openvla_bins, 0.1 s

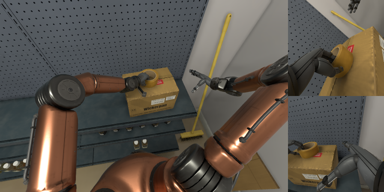R 262 -75 737, -81 31 49, 3 -82 57, 81, tips 15 -25 96, 22 121 81, 3 128 86, -15 122 82. L 14 -82 806, 20 29 93, -49 86 -16, 14, tips 13 -27 104, 17 -55 105, 3 -53 105, -10 -57 101. Camera 875, 0 -59 -81

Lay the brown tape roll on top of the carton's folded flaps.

128 128 128 128 128 128 255 128 128 128 128 128 128 128 128 128 128 128 128 128 130 130 128 128 128 0 128 128 128 128 128 128 128 128 128 128 128 128
